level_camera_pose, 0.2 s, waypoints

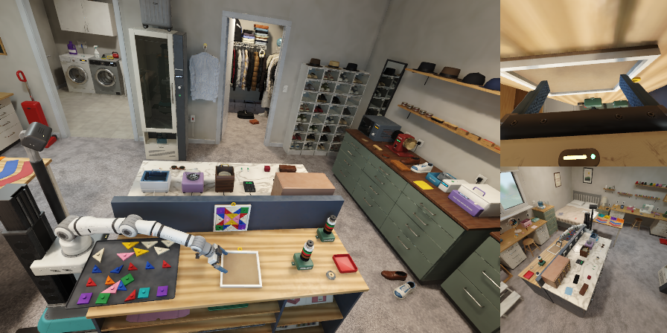R 5 1210 847, 71 70 5, -7 0 100, 110. Base. Camera 1255, 7 53 85, 99 -13 0
R501803462571570505493500600110 B500500500

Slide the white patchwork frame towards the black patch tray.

R500808462571570505493500600110
